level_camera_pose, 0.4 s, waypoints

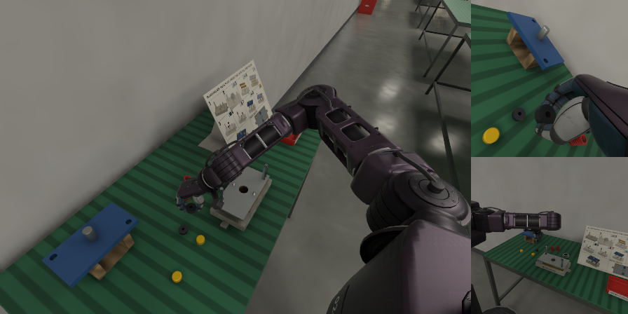R -95 565 374, 1 100 0, -99 1 15, 21, tips 13 23 104, 20 57 105, 5 55 105, -8 36 47, -18 35 42. Base. Camera 1493, 4 69 72, 100 -5 0
R476641344501600500401501515021t500500500i500500500m500500500r500500500l500500500 B500500500

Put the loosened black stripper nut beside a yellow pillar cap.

R462654326500600500407500536006t502522493i498488496m500491497
